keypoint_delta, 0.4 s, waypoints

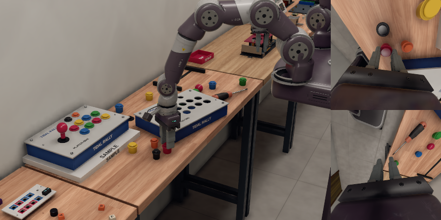R 403 666 1924, 0 100 0, -100 0 1, 20. L 1 853 1458, 0 100 0, -50 0 87, 32. Base. Camera 893, 0 44 90, 100 1 0

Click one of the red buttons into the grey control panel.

R500500500 L499495500516500473485500528 B500500500
